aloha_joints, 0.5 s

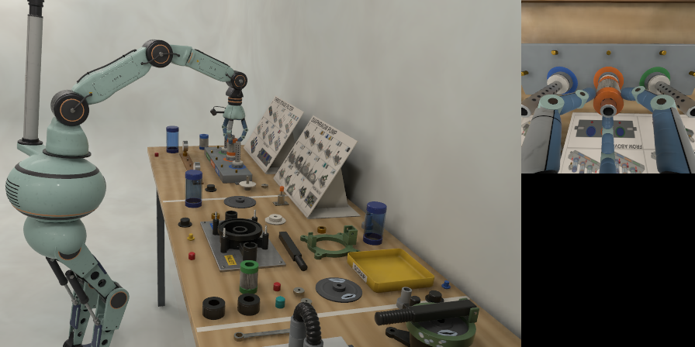R joints 17 47 60 2 68 -49, 600 -186 125, -2 1 -100, 85 52 -1, 43, tips 0 -30 146, 26 15 146, -25 14 146. Torso joints 289. Base. Camera -811 -1753 641, 68 67 -30, 71 -70 5
[0.298, 0.813, 1.050, 0.042, 1.187, -0.859, 0.30, 0.000, -0.030, 0.146, 0.026, 0.015, 0.146, -0.025, 0.014, 0.146, 0.289, 0.000, 0.000, 0.000]

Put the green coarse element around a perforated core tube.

[0.298, 0.810, 1.049, 0.042, 1.190, -0.859, 0.38, 0.000, -0.034, 0.147, 0.030, 0.018, 0.146, -0.030, 0.017, 0.147, 0.289, 0.000, 0.000, 0.000]
